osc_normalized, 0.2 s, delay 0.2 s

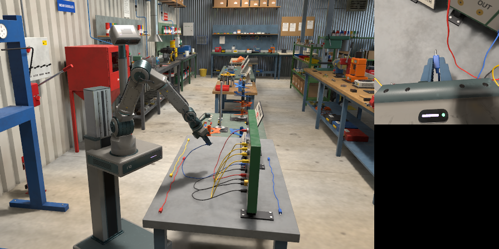R 453 295 158, 24 52 -82, 91 -42 0, 12. Base. Camera 1415 -1191 773, -58 77 -28, 80 60 0

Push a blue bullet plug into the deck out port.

[0.216, 0.027, -0.106, -0.009, 0.003, -0.253, 1.00, 0.000, 0.000, 0.000]
